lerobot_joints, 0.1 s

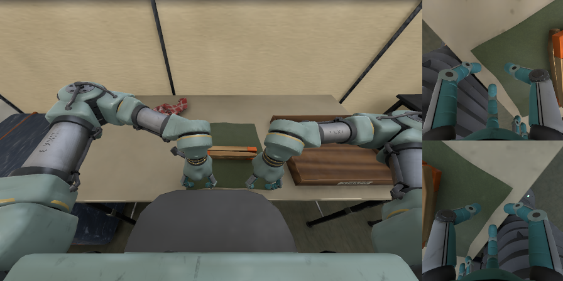R joints 83 44 -91 142 -133 110 64, 313 -172 46, 0 0 -100, -100 3 0, 47, tips 0 -32 147, 27 16 146, -27 16 146. L joints 90 19 -98 131 -127 101 80, 318 39 46, 0 0 -100, 100 -3 0, 48, tips 0 32 147, 28 -16 147, -27 -16 147. Torso joints 278. Base. Head 0 50. Camera 102 -1 528, 64 0 -77, 0 -100 0
{"right_j1.pos": 82.9, "right_j2.pos": 44.4, "right_j3.pos": -91.2, "right_j4.pos": 142.4, "right_j5.pos": -133.5, "right_j6.pos": 110.0, "right_j7.pos": 64.0, "right_grip.pos": 33, "right_thumb_x.pos": 0.0, "right_thumb_y.pos": -32.0, "right_thumb_z.pos": 146.8, "right_index_x.pos": 27.2, "right_index_y.pos": 16.0, "right_index_z.pos": 146.2, "right_middle_x.pos": -27.2, "right_middle_y.pos": 16.0, "right_middle_z.pos": 146.2, "left_j1.pos": 89.6, "left_j2.pos": 18.6, "left_j3.pos": -98.1, "left_j4.pos": 131.4, "left_j5.pos": -127.3, "left_j6.pos": 101.4, "left_j7.pos": 80.0, "left_grip.pos": 34, "left_thumb_x.pos": 0.0, "left_thumb_y.pos": 32.1, "left_thumb_z.pos": 146.9, "left_index_x.pos": 27.7, "left_index_y.pos": -16.0, "left_index_z.pos": 146.7, "left_middle_x.pos": -27.1, "left_middle_y.pos": -15.9, "left_middle_z.pos": 146.7, "t1.pos": 277.6, "forward.pos": 0.0, "left.pos": 0.0, "turn_left.pos": 0.0, "pan.pos": -0.1, "tilt.pos": 49.9}

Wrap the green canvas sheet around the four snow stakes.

{"right_j1.pos": 79.9, "right_j2.pos": 44.4, "right_j3.pos": -93.5, "right_j4.pos": 142.2, "right_j5.pos": -137.7, "right_j6.pos": 108.5, "right_j7.pos": 65.0, "right_grip.pos": 34, "right_thumb_x.pos": 0.0, "right_thumb_y.pos": -32.2, "right_thumb_z.pos": 146.9, "right_index_x.pos": 27.5, "right_index_y.pos": 16.2, "right_index_z.pos": 146.2, "right_middle_x.pos": -27.5, "right_middle_y.pos": 16.2, "right_middle_z.pos": 146.2, "left_j1.pos": 87.1, "left_j2.pos": 18.2, "left_j3.pos": -100.5, "left_j4.pos": 131.2, "left_j5.pos": -130.7, "left_j6.pos": 100.3, "left_j7.pos": 81.1, "left_grip.pos": 34, "left_thumb_x.pos": 0.0, "left_thumb_y.pos": 32.0, "left_thumb_z.pos": 147.2, "left_index_x.pos": 28.1, "left_index_y.pos": -15.8, "left_index_z.pos": 147.1, "left_middle_x.pos": -27.4, "left_middle_y.pos": -16.2, "left_middle_z.pos": 146.8, "t1.pos": 277.6, "forward.pos": 0.0, "left.pos": 0.0, "turn_left.pos": 0.0, "pan.pos": -0.1, "tilt.pos": 49.9}
